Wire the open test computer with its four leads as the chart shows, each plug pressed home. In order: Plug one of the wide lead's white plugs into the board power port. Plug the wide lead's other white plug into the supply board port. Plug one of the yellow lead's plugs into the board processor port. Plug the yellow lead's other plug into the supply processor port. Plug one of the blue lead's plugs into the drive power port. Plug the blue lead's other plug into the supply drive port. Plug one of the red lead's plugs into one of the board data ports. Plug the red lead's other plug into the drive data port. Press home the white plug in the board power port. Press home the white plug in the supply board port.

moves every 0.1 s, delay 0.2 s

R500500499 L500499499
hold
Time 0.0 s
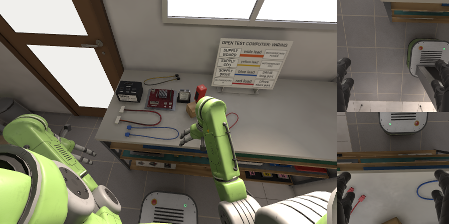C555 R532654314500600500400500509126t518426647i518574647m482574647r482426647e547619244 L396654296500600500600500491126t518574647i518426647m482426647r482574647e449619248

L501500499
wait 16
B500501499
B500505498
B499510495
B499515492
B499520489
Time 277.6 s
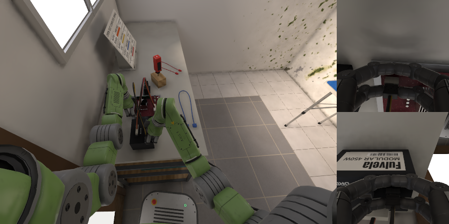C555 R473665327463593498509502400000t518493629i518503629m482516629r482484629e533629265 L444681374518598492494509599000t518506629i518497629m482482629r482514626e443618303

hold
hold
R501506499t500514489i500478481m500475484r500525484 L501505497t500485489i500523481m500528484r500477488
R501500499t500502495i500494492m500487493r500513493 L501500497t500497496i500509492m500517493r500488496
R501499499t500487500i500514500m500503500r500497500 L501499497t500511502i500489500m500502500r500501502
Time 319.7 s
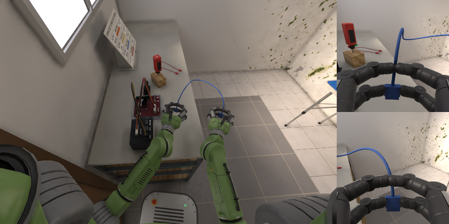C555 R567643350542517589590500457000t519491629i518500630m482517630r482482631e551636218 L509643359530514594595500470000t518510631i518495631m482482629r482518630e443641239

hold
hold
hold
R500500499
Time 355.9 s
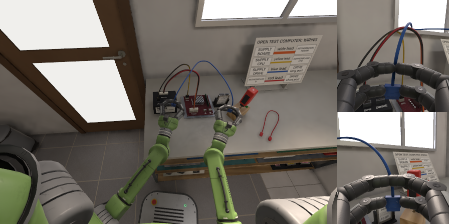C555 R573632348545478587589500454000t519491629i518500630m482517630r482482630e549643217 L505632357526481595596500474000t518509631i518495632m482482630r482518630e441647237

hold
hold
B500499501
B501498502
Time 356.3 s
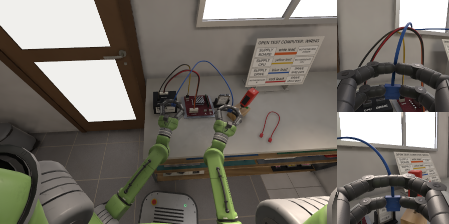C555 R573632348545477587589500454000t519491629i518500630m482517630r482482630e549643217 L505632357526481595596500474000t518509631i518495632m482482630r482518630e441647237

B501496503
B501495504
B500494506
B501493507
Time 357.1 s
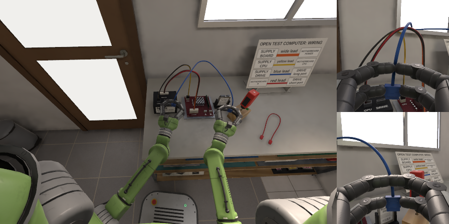C555 R574632348544477587589500454000t519491629i518500630m482517630r482482630e549643217 L505632357526481595596500474000t518509631i518495632m482482630r482518630e442647237

B502489511
B502489511
B501489511
B501490511
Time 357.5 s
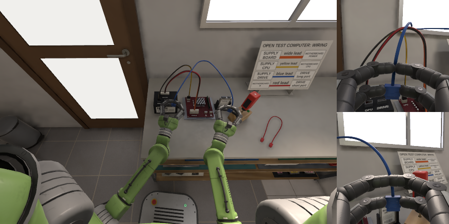C555 R573632348545477587589500454000t519491629i518500630m482517630r482482630e549643217 L505632357526481595596500474000t518509631i518495632m482482630r482518630e442647237

B501490510
B502490509
B502490509
B501492508
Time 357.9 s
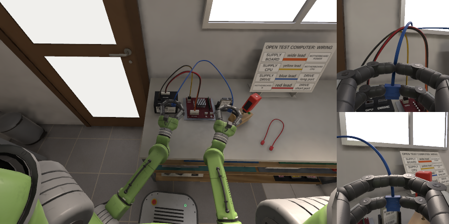C555 R573632348544477587589500454000t519491629i518500630m482517630r482482630e549643217 L505632357526481595596500474000t518509631i518495632m482482630r482518630e441647237

B501493507
Lm500529480 B501494506
B501495505
B500497504
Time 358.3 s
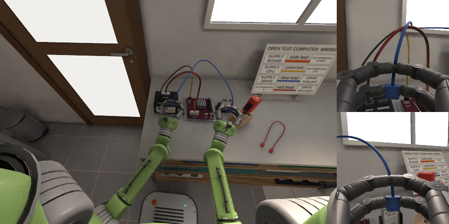C555 R573632348545478587589500454000t519491629i518500630m482517630r482482630e549643217 L505632357526481595596500474000t518509631i518495632m482482630r482518630e441647237

B500498502
hold
B500498502
B501495505
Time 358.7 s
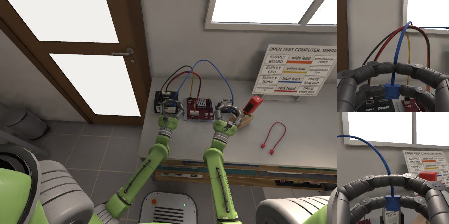C555 R573632348544477587589500454000t519491629i518500630m482517630r482482630e549643217 L505632357526481595596500474000t518509631i518495632m482482630r482518630e441647237

B501492508
B501491509
B501491508
B501493507
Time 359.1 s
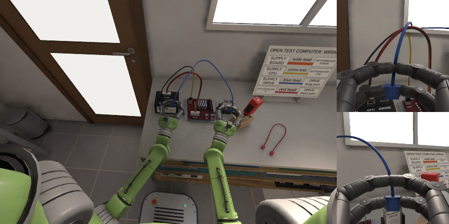C555 R574632348544477587589500454000t519491629i518500630m482517630r482482630e550643217 L505632357526481595596500474000t518509631i518495632m482482630r482518630e442647237

B501495505
hold
hold
hold
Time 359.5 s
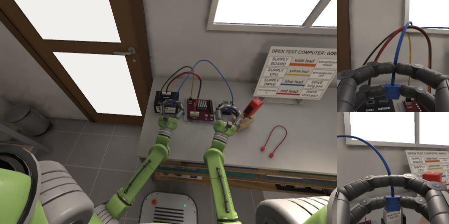C555 R573632348545478587589500454000t519491629i518500630m482517630r482482630e548643217 L505632357526481595596500474000t518509631i518495632m482482630r482518630e441647237

hold
hold
hold
hold
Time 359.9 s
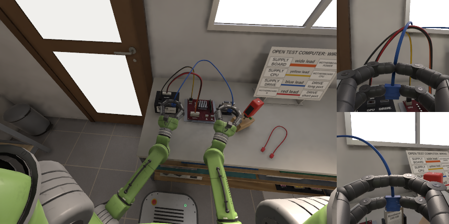C555 R574632348544477587589500454000t519491629i518500630m482517630r482482630e549643217 L505632357526481595596500474000t518509631i518495632m482482630r482518630e442647237

hold
hold
hold
hold
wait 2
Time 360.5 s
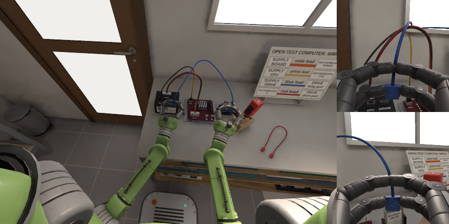C555 R573632348544477587589500454000t519491629i518500630m482517630r482482630e549643217 L505632357526481595596500474000t518509631i518495632m482482630r482518630e442647237

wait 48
Li500530472
hold
hold
hold
hold
R501499499 L500501503499499500500
R502500498 L500503507498498500500
R504500497 L501506514497496501500
R505500497 L502509521495494501500
R506500496501501500500 L502510526494493501500
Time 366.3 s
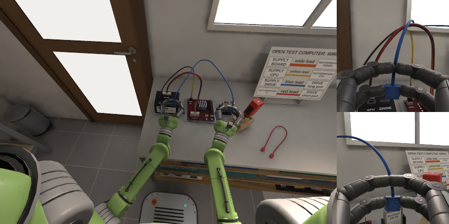C555 R574632348545477587589500454000t519491629i518500630m482517630r482482630e549643217 L505633359524483595597500475000t518509631i518495632m482482630r482518630e443647238

R508501495501502499500 L502512529493493501500
R509501495501502499500 L502513530493493500500
R509500495501501499500 L502513530494493500500
R509500495502501499500 L502515528495495500500
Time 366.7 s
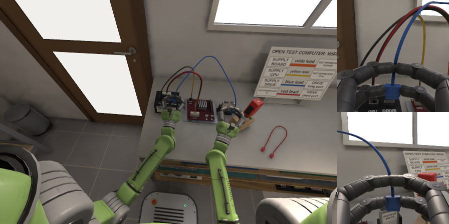C555 R577633346546476586588500453000t519491629i518500630m482517630r482482630e548643216 L506638371515491598599499485000t518509631i518495632m482482630r482518630e449647246

R508500495 L502516525
R507500495501501500500 L501516520498499500500
R506500495 L501514515
R504500496501501500500 L500510509
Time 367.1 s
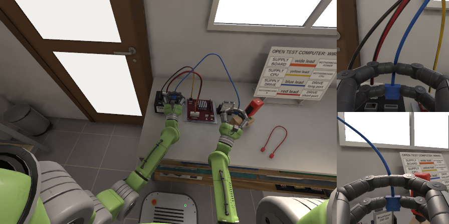C555 R581633344546475585588500452000t519491629i518500630m482517630r482482630e547643215 L507645382509496600600499491000t518509631i518495632m482482630r482518630e456646256

R503499497 L500506505
L500503502
hold
hold
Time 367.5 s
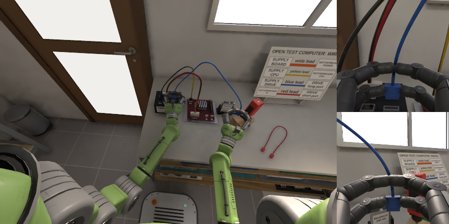C555 R583633343547474584587500451000t519491629i518500630m482517630r482482630e546643214 L507649386509497600600499491000t518509631i518495632m482482630r482518630e458646260

hold
hold
hold
L499498499
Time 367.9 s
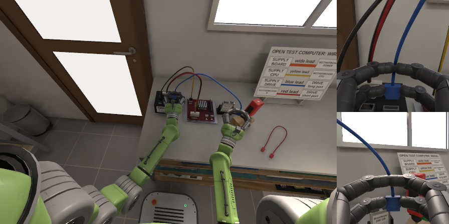C555 R583633343547474584587500451000t519491629i518500630m482517630r482482630e546643214 L507649387509497600600499491000t518509631i518495632m482482630r482518630e458646260

hold
hold
hold
hold
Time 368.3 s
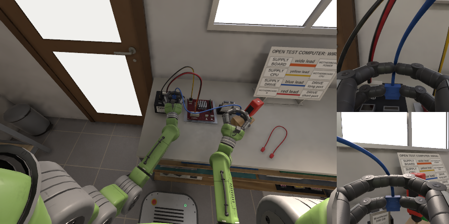C555 R583633343547474584587500451000t519491629i518500630m482517630r482482630e546643214 L507648387509497600600499491000t518509631i518495632m482482630r482518630e458646260

hold
hold
hold
hold
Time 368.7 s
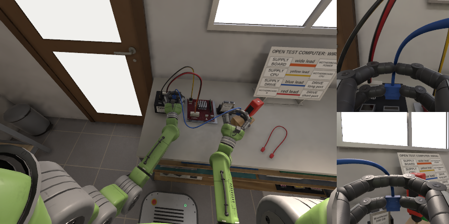C555 R583633343547474584587500451000t519491629i518500630m482517630r482482630e546643214 L507649387509497600600499491000t518509631i518495632m482482630r482518630e458646260

hold
hold
hold
hold
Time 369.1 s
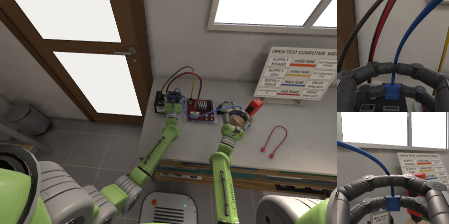C555 R583633343547474584587500451000t519491629i518500630m482517630r482482630e546643214 L507648387509497600600499491000t518509631i518495632m482482630r482518630e458646260

hold
hold
hold
hold
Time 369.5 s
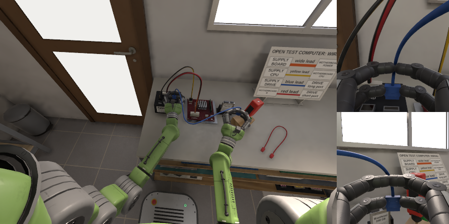C555 R583633343547474584587500451000t519491629i518500630m482517630r482482630e546643214 L507649387509497600600499491000t518509631i518495632m482482630r482518630e458646260

hold
hold
hold
hold
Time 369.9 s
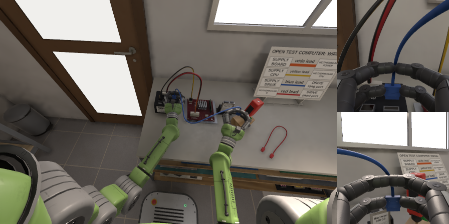C555 R583633343547474584587500451000t519491629i518500630m482517630r482482630e546643214 L507649387509497600600499491000t518509631i518495632m482482630r482518630e458646260

hold
hold
hold
hold
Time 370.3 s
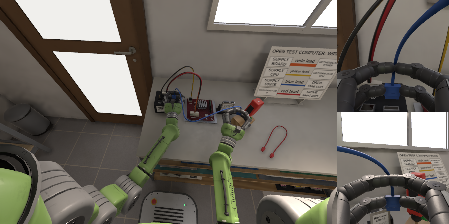C555 R583633343547474584587500451000t519491629i518500630m482517630r482482630e546643214 L507648387509497600600499491000t518509631i518495632m482482630r482518630e458646260

hold
hold
hold
hold
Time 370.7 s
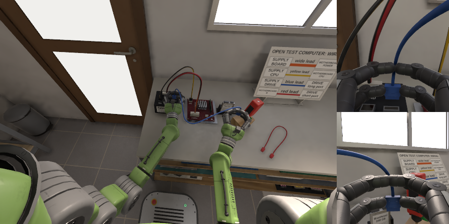C555 R583633343547474584587500451000t519491629i518500630m482517630r482482630e546643214 L507649387509497600600499491000t518509631i518495632m482482630r482518630e458646260

hold
hold
hold
hold
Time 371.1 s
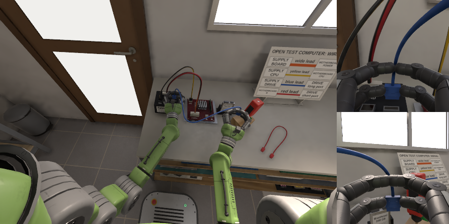C555 R583633343547474584587500451000t519491629i518500630m482517630r482482630e546643214 L507648387509497600600499491000t518509631i518495632m482482630r482518630e458646260

hold
hold
hold
hold
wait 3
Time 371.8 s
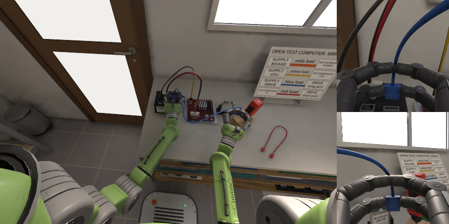C555 R583633343547474584587500451000t519491629i518500630m482517630r482482630e546643214 L507649387509497600600499491000t518509631i518495632m482482630r482518630e458646260

hold
hold
hold
hold
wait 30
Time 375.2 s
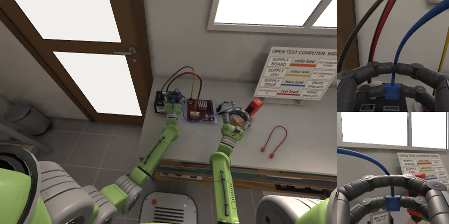C555 R583633343547474584587500451000t519491629i518500630m482517630r482482630e546643214 L507649387509497600600499491000t518509631i518495632m482482630r482518630e458646260

hold
hold
hold
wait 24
L500503499499500500500
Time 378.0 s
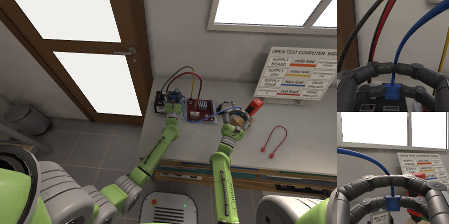C555 R583633343547474584587500451000t519491629i518500630m482517630r482482630e546643214 L507648387509497600600499491000t518509631i518495632m482482630r482518630e458646260

L500506500498500501500
L500508500
L499508500499500500500
L499507500
L499504499
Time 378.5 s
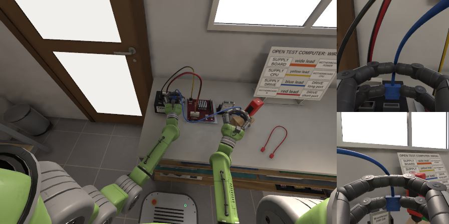C555 R583633343547474584587500451000t519491629i518500630m482517630r482482630e546643214 L507651387509499600600499491000t518509631i518495632m482482630r482518630e459646261

L500503499
L500503499
L500502499
L499502498
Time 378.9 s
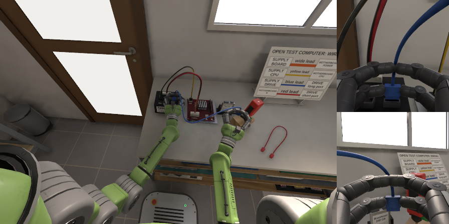C555 R583633343547474584587500451000t519491629i518500630m482517630r482482630e546643214 L507653387509499600600499491000t518509631i518495632m482482630r482518630e459646261

hold
L499503497
hold
L499503496
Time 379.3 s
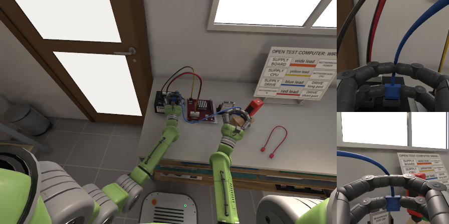C555 R583633344547474584587501451000t519491629i518500630m482517630r482482630e546643214 L507654387509499600600499491000t518509631i518495632m482482630r482518630e459646261

hold
hold
L499505498
L499506499
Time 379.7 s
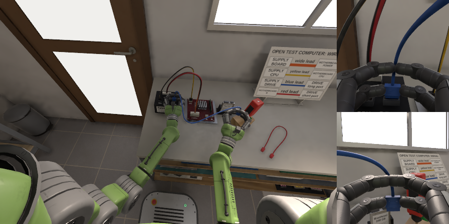C555 R583633343547474584587500451000t519491629i518500630m482517630r482482630e546643214 L507654387509499600600499491000t518509631i518495632m482482630r482518630e459646261

L499509499
L499511498
L499514498
L499516498
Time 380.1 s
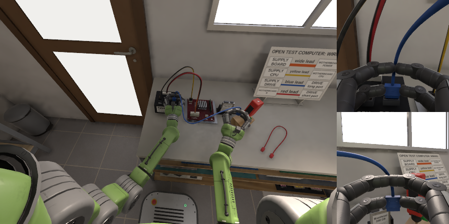C555 R583633344547474584587501451000t519491629i518500630m482517630r482482630e546643215 L507654387509498600600499491000t518509631i518495632m482482630r482518630e459647261

L499517499
L499517500
L499517500
hold
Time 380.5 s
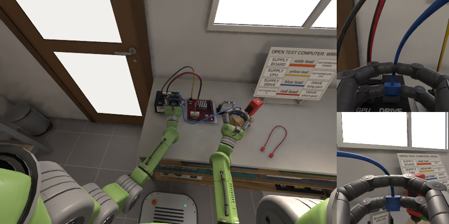C555 R583633344547474584587501451000t519491629i518500630m482517630r482482630e546643216 L508655387509497600600499491000t518509631i518495632m482482630r482517630e459647262

hold
hold
hold
L499518501
L499520501
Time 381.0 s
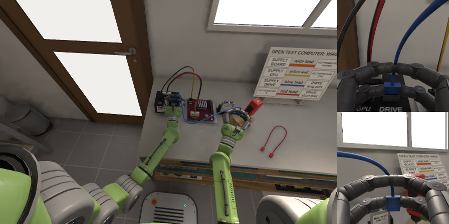C555 R583633344547474584587501451000t519491629i518500630m482517630r482482630e546643216 L508655387509497600600499491000t518509631i518495632m482482630r482517630e459647262

L499521500
L499520501
R501502504499500500500 L500518503
L500512504
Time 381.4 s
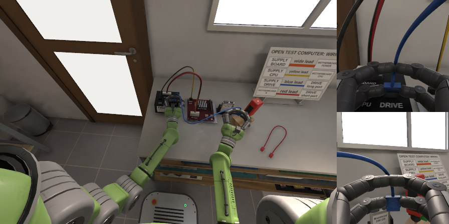C555 R583633344547474584587501451000t519491629i518500630m482517630r482482630e546643216 L507657387509498600600499491000t518509631i518495632m482482630r482517629e459647263

hold
hold
hold
hold
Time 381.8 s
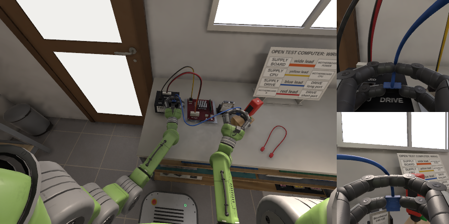C555 R583633344547474584587500451000t519491629i518500630m482517630r482482630e546643216 L507658386509498600600499491000t518509631i518495632m482482630r482517630e459647262

hold
hold
hold
hold
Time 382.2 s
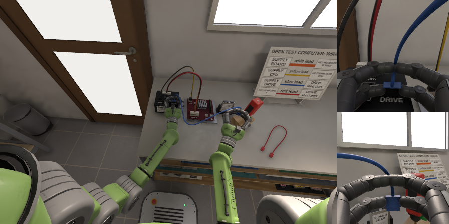C555 R583633344547474584587500451000t519491629i518500630m482517630r482482630e546643216 L507658386509498600600499491000t518509630i518495632m482482630r482517630e459647262

hold
hold
hold
hold
hold
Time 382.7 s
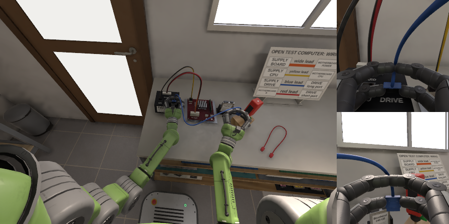C555 R583633344547474584587500451000t519491629i518500630m482517630r482482630e546643216 L507658386509498600600499491000t518509630i518495632m482482630r482517630e459647262

hold
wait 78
L500508503
L500505503
L500503502500500500500
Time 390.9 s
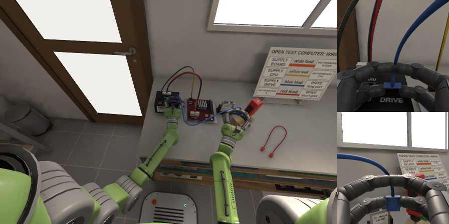C555 R583633344547474584587500451000t519491629i518500630m482517630r482482630e546643216 L507658386509498600600499491000t518509630i518495632m482482630r482517630e459647262

L500501501
L500500502498500500500
L500500502494500500500
L500500503491500500500
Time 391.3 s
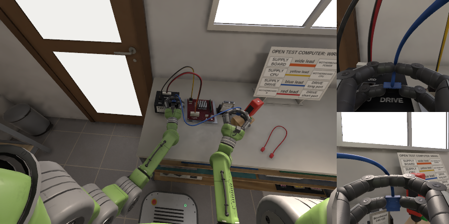C555 R583633344547474584587500451000t519491629i518500630m482517630r482482630e546643215 L507658385509498600600499491000t518509631i518495632m482482630r482517630e458647260

L500500503489500501500
L500500503487500501500
L500500504486500501500
L500500504485500501500
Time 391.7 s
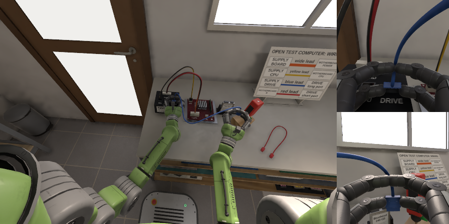C555 R583633344547474584587500451000t519491629i518500630m482517630r482482630e546643215 L507658386509512599600499492000t518509631i518495632m482482630r482517630e458646260

L500501504485501501500
L500501504487501501500
L501502503489500501500
L501502502492500501500
